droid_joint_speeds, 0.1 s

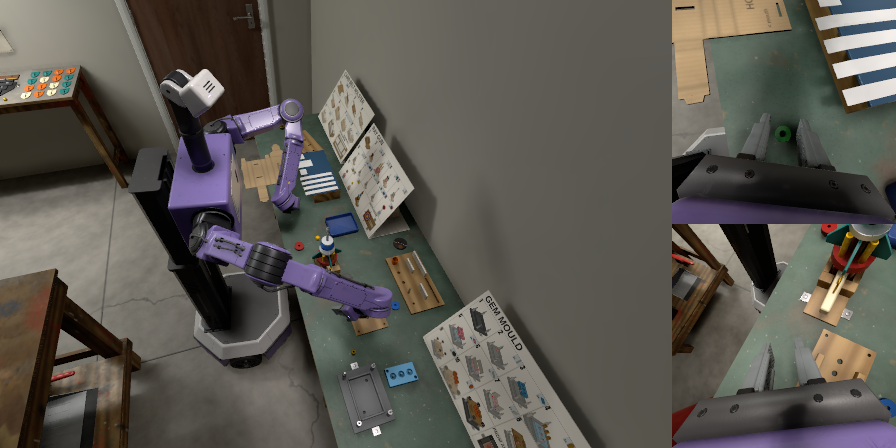R joints 137 41 0 84 13 -96 60, 433 -393 125, -39 40 -83, 72 70 0, 31. L joints 102 17 52 127 -64 -112 40, 317 162 22, 16 57 -81, 96 -27 0, 38. Torso joints 729. Base. Camera 296 -880 1171, 13 61 -78, 99 -16 4

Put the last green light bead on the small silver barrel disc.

[0.00, 0.00, 0.00, 0.00, 0.00, 0.00, 0.00, 0.68, -0.01, 0.01, -0.01, -0.01, -0.01, 0.00, -0.01, 1.00, 0.000, 0.000, 0.000, 0.00]
